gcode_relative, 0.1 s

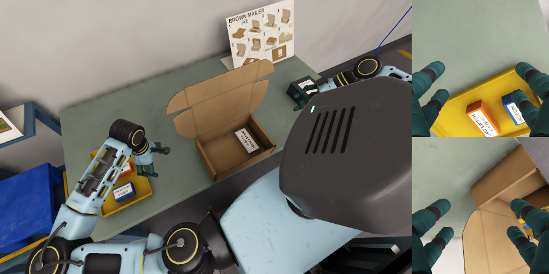R 325 -341 991, 29 54 -79, -70 69 21, 64, tips 19 -40 131, 19 40 131, -19 40 131, -19 -41 131. L 398 259 925, 1 -4 -100, -86 51 -3, 76, tips 18 46 131, 19 -47 131, -19 -47 131, -19 46 131. Base. Camera 67 186 1561, 46 -21 -87, -46 -89 -3

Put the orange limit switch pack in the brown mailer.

T1 G91 G1 X0.0 Y0.0 Z0.0 A0.0 B0.0 C0.0 S64.2
T2 G91 G1 X12.3 Y22.8 Z-5.2 A0.3 B0.5 C5.1 S76.2
